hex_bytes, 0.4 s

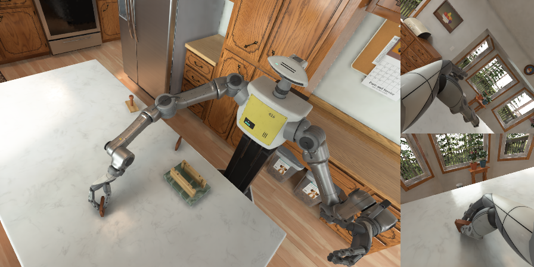R -265 986 405, 18 74 -65, -98 5 -21, 7, tips 17 41 134, 26 64 134, 7 65 133, -11 80 132. L 507 598 212, -98 4 19, 19 6 98, 104, tips 9 10 133, 25 -112 135, 7 -113 135, -11 -113 131. Base. Camera 1959, 13 73 67, 98 -18 0

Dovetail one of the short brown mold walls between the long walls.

8C57F5726800800800FFF800800800800800800800800800800800800800800800800800800000800800800800800800800800800800800800800800800
